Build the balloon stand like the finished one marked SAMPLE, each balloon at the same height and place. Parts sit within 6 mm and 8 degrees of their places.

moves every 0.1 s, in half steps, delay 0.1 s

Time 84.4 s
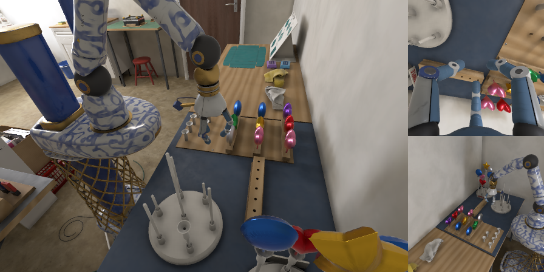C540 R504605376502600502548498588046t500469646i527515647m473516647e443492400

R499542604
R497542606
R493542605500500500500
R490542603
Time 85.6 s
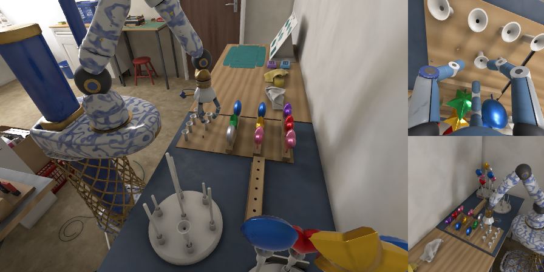C540 R497631437500600500548500588046t500469646i527515647m473516647e453499427

hold
hold
R500514500
R500530500
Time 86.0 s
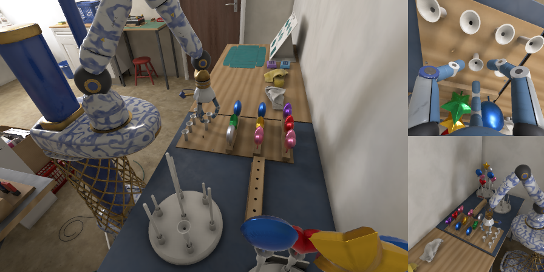C540 R497632439500600500548500588046t500469646i527515647m473516647e454500428

R500536498
R500536498
R500536498
R500532500
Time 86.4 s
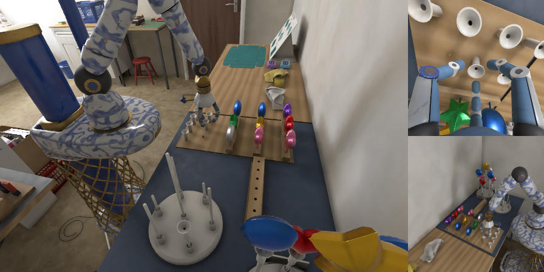C540 R497638438500600500548500588046t500469646i527515647m473516647e458504429

R498520500
hold
hold
hold
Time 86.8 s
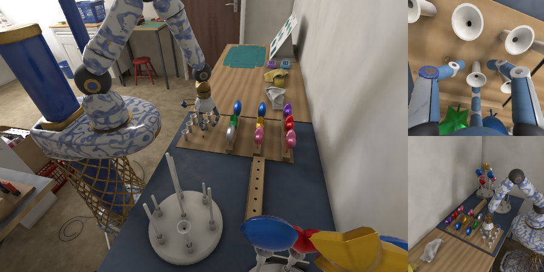C540 R497643438500600500548500588046t500469646i527515647m473516647e461507429

Rt500515501i491495502m509495502
hold
Rt500516500i490494501m510494501
Rt500509499i488493498m512493498
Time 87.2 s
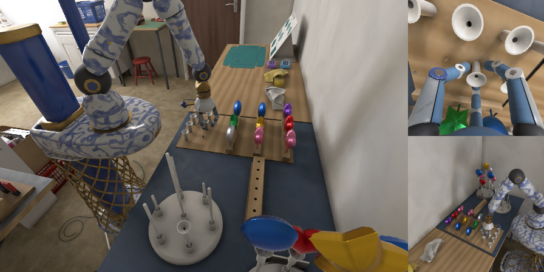C540 R497643438500600500548500588028t500481648i520512649m480512649e461507429

Ri491495498
hold
Rt500502499i495497498m505497498
Rt500504499i492496497m507496498
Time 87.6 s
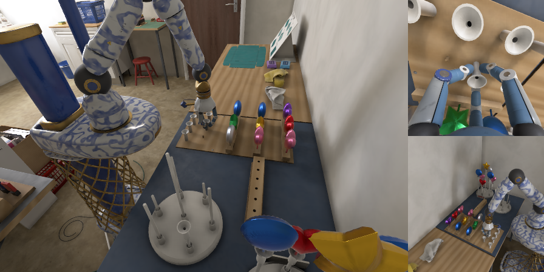C540 R497643438500600500548500588013t500487647i513507648m487507648e461507429

Rt500505498i490495495m509495496
Rt500507498i488494494m511495495
Rt500508497i487493492m513494493
Rt500509497i486493492m515494492
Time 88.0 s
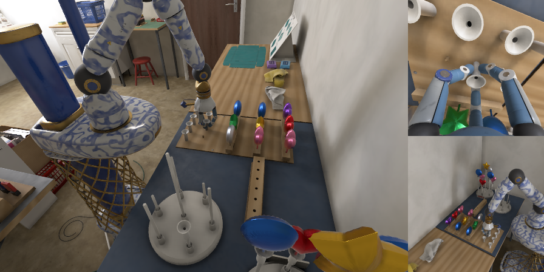C540 R497643438500600500548500588011t500487647i512507647m488506648e461507429

R500496500
R500484500
R500468500
R500460498
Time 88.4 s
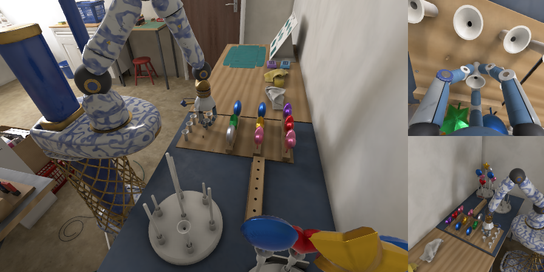C540 R497641438500600500548500588010t500488648i511506647m488507648e460506429

R499456494
R500446476
R499434451
R499434429
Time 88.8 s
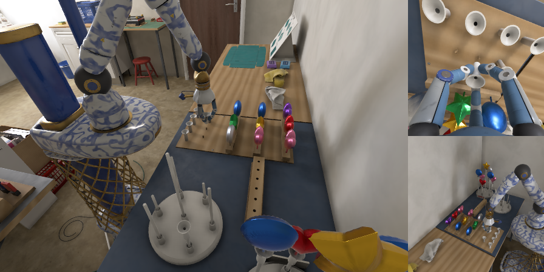C540 R497630435501600500548499588010t500488648i511506647m488507648e454500426

R499442415
R499456405
R500466398
R500476396
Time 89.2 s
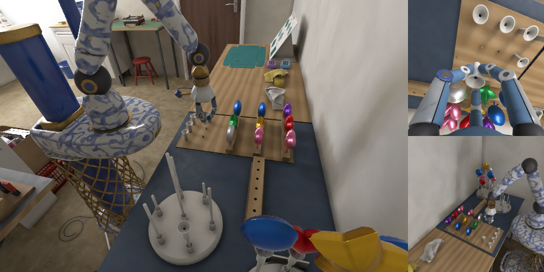C540 R497619417501600501548499588010t500488648i511506647m488507648e445493416

R500482396
R500482396
R499482394e495500472
R499480394
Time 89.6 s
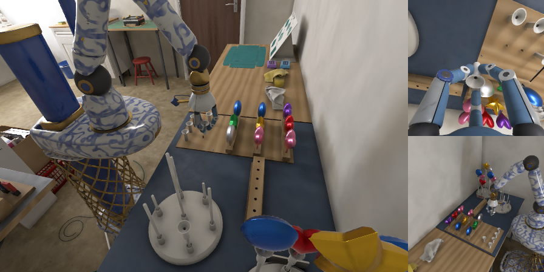C540 R497615395500600501548499588010t500488648i511506647m488507648e442492407

R500480396
R500480396
R500480396
R500478396
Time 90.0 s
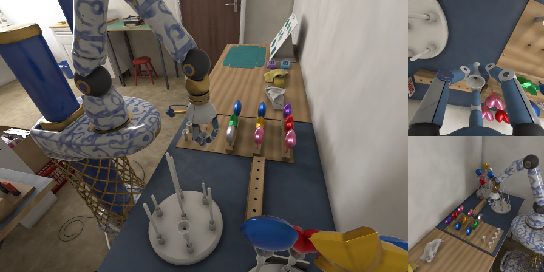C540 R497611373500600501548499588010t500488648i511506647m488507648e442492400

R499480394
R500480396
R498482401
R499484415
